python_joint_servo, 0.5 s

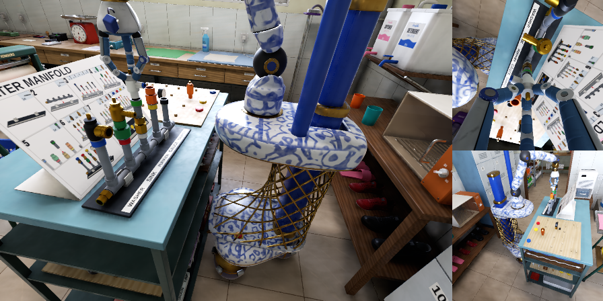R joints -6 18 38 95 -11 72 53, 413 260 1077, 0 0 -100, 99 -13 0, 16, tips 0 -15 146, 13 10 146, -15 7 147. Torso joints 523. Base. Camera 99 754 1235, 9 -81 -58, -99 -16 6
arm.servo_j([-0.103, 0.307, 0.661, 1.650, -0.197, 1.252, 0.930])
arm.gripper.move(0.016)
arm.move_thumb(0.000, -0.015, 0.146)
arm.move_index(0.013, 0.010, 0.146)
arm.move_middle(-0.015, 0.007, 0.147)
torso.move(0.523)
base.move(0.000, 0.000, 0.000)

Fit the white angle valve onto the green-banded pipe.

arm.servo_j([-0.103, 0.297, 0.662, 1.621, -0.188, 1.289, 0.924])
arm.gripper.move(0.001)
arm.move_thumb(0.000, -0.001, 0.139)
arm.move_index(-0.004, 0.000, 0.136)
arm.move_middle(0.004, -0.007, 0.135)
